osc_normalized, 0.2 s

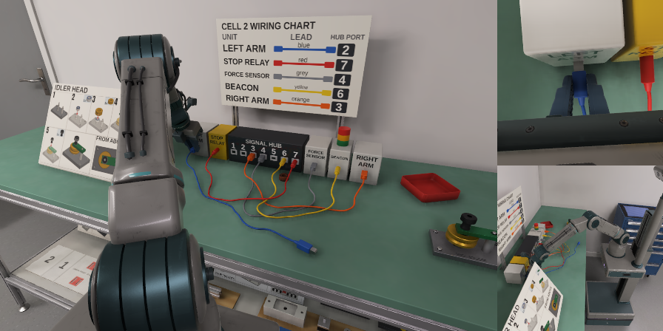R 717 322 47, 46 -2 -89, -6 -100 0, 16. Base. Camera -127 -187 468, 84 30 -46, 32 -95 -2

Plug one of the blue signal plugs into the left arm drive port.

[0.029, -0.003, 0.001, 0.000, 0.000, 0.000, 1.00, 0.000, 0.000, 0.000]
